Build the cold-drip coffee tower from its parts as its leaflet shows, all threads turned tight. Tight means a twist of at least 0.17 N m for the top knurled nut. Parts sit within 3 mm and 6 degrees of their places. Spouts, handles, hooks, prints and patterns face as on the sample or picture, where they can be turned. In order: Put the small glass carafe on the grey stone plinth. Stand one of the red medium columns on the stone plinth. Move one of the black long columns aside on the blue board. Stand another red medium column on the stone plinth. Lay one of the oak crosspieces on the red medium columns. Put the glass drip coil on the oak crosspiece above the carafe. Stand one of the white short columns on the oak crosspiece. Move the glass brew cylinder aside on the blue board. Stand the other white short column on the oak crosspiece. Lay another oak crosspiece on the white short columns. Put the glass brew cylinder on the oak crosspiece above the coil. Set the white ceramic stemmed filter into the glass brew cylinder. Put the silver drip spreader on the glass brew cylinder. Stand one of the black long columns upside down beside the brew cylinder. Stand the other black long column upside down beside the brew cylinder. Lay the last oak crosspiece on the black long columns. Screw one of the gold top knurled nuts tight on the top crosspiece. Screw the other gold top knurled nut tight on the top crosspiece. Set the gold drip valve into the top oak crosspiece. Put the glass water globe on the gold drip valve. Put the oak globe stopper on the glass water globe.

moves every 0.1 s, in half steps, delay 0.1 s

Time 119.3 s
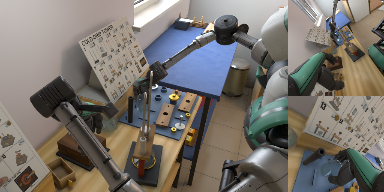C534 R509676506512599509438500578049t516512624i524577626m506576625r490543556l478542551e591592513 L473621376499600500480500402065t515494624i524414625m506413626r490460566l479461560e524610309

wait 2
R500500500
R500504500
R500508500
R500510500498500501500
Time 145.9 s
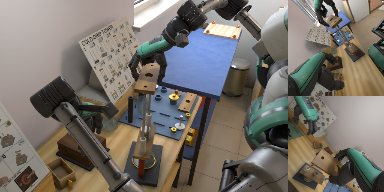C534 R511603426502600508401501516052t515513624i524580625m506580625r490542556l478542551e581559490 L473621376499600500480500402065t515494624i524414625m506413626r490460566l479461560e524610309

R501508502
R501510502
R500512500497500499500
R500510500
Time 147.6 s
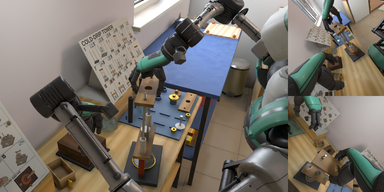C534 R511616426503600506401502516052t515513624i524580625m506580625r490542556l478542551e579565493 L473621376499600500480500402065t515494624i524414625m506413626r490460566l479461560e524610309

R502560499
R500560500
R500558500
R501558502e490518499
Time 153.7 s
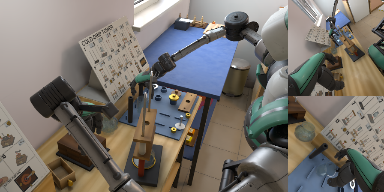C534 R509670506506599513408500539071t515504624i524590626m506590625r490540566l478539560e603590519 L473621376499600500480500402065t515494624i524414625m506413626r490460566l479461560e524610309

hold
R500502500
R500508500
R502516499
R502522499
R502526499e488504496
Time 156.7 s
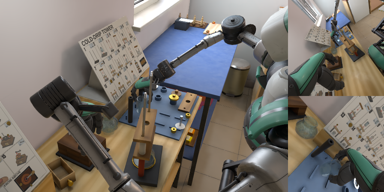C534 R509678506506599513408500540049t515514624i524578626m506578625r490540562l479539555e601594518 L473621376499600500480500402065t515494624i524414625m506413626r490460566l479461560e523610309

Ri499492499r500501497l500500498
R502496499
R502488499
R500476500r500501498l500501498
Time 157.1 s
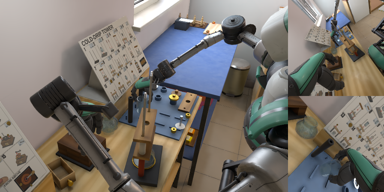C534 R509678506506599513408500540049t515514624i524578626m506577625r490540559l479540553e601593518 L473621376499600500480500402065t515494624i524414625m506413626r490460566l479461560e523610309

R499464498
R504454491
R509448480r499501499l500501499
R518444461500498500500e515474502
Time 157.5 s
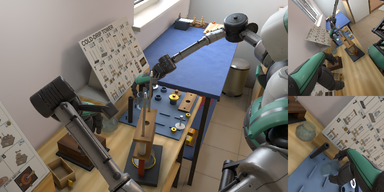C534 R510670504506599513408500540049t515514624i524578626m506577625r490541557l478541551e603591519 L473621376499600500480500402065t515494624i524414625m506413626r490460566l479461560e523610309

R527442441e509470499
R534440422500498500500t500515498r500502499
R539442412
R540438409500498500500
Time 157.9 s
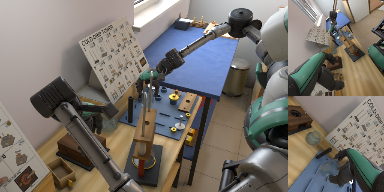C534 R515659492505599513408500539049t515514624i524578626m506577625r490543556l478541551e605586519 L473621376499600500480500402065t515494624i524414625m506413626r490460566l479461560e523611309

R541440408499496498500
R540442406499496498500e482462483
R540440406
R540440406499498498500
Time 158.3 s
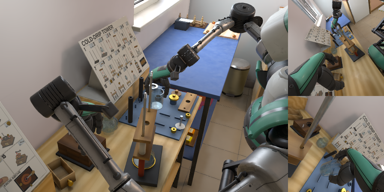C534 R524646473505599514407500537049t515514624i524578626m506577625r490543556l478541551e604580517 L473621376499600500480500402065t515494624i524414625m506413626r490460566l479461560e523610309

R542442405499496498500
R537442404499494498500
R531442403499492498500e460454459
R518448401499486498500e456452449
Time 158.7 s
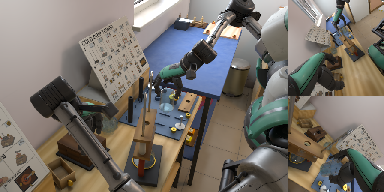C534 R532635454505599514406500534049t515514624i524578626m506577625r490543556l478541551e598572512 L473621376499600500480500402065t515494624i524414625m506413626r490460566l479461560e524610309

R501454400500482500500
R478460408500480500500
R458468422499480498500
R436478446499484498500
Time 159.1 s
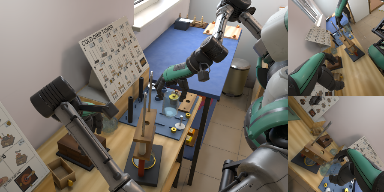C534 R530626435503599515403500522049t515514624i524578626m506577625r490543556l478541551e588564501 L473621376499600500480500402065t515494624i524414625m506413626r490460566l479461560e523610309

R423488468
R425498486498496501500e469506472
R437508497e477506479
R457510503
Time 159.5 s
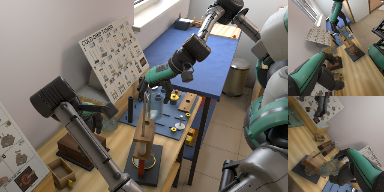C534 R516624428504599515401501516049t515514624i524578626m506577625r490543556l478541551e579564493 L473621376499600500480500402065t515494624i524414625m506413626r490460566l479461560e524610309

R475510506
R489506505
hold
hold
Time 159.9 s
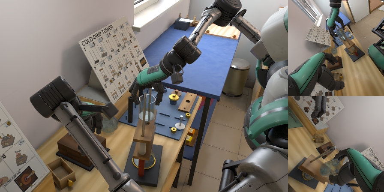C534 R511626429503599515401501516049t515514624i524578626m506577625r490543556l478541551e577566491 L473621376499600500480500402065t515494624i524414625m506413626r490460566l479461560e523610309

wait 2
R500500500
R500502500
R501506502499500503500
R503508501
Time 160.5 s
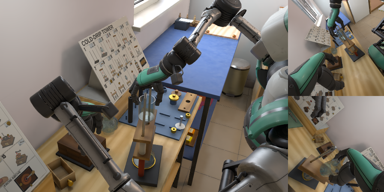C534 R511627429503599515401500516049t515514624i524578626m506577625r490543556l478541551e577566491 L473621376499600500480500402065t515494624i524414625m506413626r490460566l479461560e523610309

R503510501
R501510502498500501500
R500512500
R500510500
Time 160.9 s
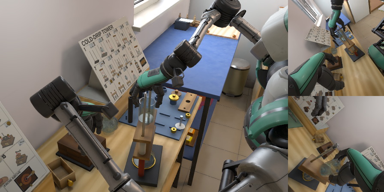C534 R511629429502599514401499516049t515514624i524578626m506577625r490543556l478541551e577567492 L473621376499600500480500402065t515494624i524414625m506413626r490460566l479461560e523610309

R502510499
R502510499
R502510499
R500510500
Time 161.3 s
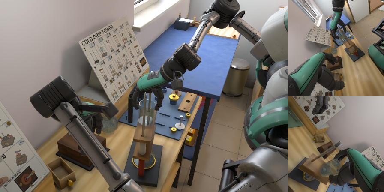C534 R511631429501599514401499516049t515514624i524578626m506577625r490543556l478541551e577568492 L473621376499600500480500402065t515494624i524414625m506413626r490460566l479461560e523610309

R500510500
hold
R502504499
hold
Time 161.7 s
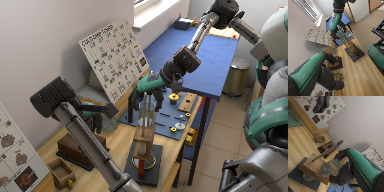C534 R511633429501599514401499516049t515514624i524578625m506577625r490543556l478541551e576569492 L473621376499600500480500402065t515494624i524414625m506413626r490460566l479461560e523610309

R500498500
hold
Rt502515498
hold
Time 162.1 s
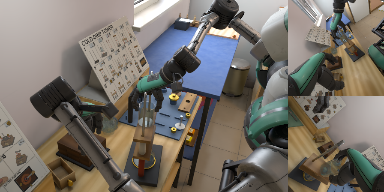C534 R511633429501599514401499516049t515514624i524578625m506577625r490543556l478541551e576569492 L473621376499600500480500402065t515494624i524414625m506413626r490460566l479461560e523610309

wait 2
Rt501514498i499493499m500493499
R501498502t500506500i499497500m500497500
Rt500499500i500501500m500501500
R502496499i500501500
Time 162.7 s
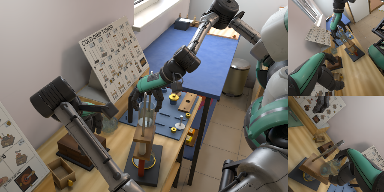C534 R511633429501599514401499516050t515513625i524579626m506578626r490543556l478541551e576569492 L473621376499600500480500402065t515494624i524414625m506413626r490460566l479461560e523610309

R502492499t500499500i500502500m500502500
R502486499t500498500i500502500m500502500
R504476500t500496500i500504500m500504500
R511468498t500492500i500509500m500510500r500498504l500499503
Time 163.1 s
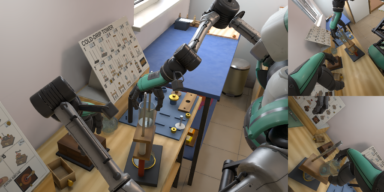C534 R511631429501599514401499516055t515511625i524581626m506580626r490543556l478541551e576568493 L473621376499600500480500402065t515494624i524414625m506413626r490460566l479461560e523610309

R530466495
R550470493m500506500r500498507l501498506
R560476491r500499504l501499503
R560486491i500501500r500500504e520480506
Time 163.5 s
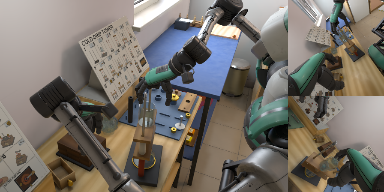C534 R518625428501599514401499516071t515504625i524589626m506589626r490541562l478539555e579566494 L473621376499600500480500402065t515494624i524414625m506413626r490460566l479461560e523610309

R541492493r500500502l500500502
R521498496r500500502l500500503
Rr500500502l500500502
Rl500500502
